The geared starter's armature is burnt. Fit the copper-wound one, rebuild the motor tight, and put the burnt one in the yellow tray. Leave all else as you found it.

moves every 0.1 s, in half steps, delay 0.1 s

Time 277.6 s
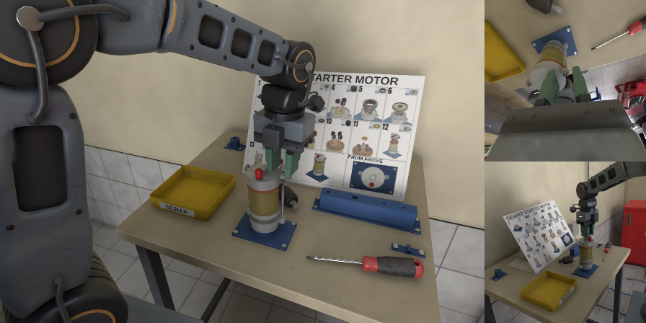C531 R513574369499600500582501443026e451502313

R443472485500476500500
R453488489500480500500
R470498494500486500500
hold
R498500499
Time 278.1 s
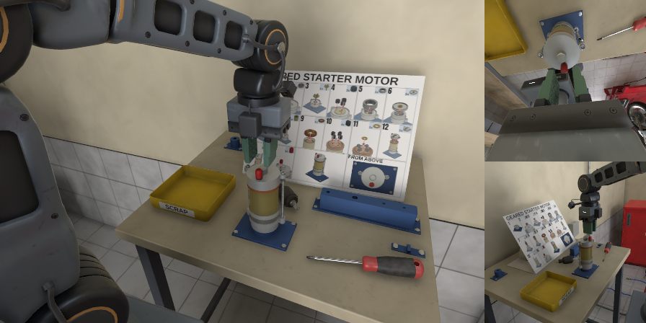C531 R502569366500600501591500458026e444501306

hold
hold
hold
R510490496503492499522
R523482492505482498500
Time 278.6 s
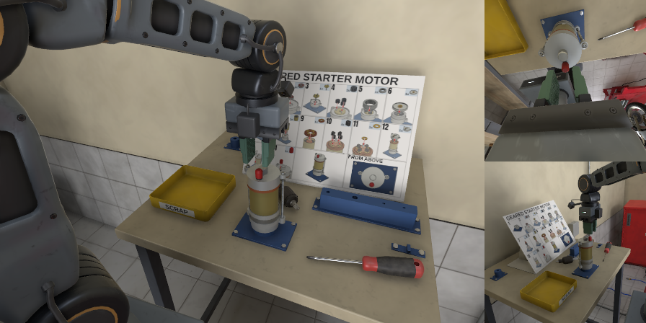C531 R502569366500600501592500460026e444501306

R541496485512468497500
R559518479521452496500
R572532474528438496500
R582536471531430498500
R585538469534426501500
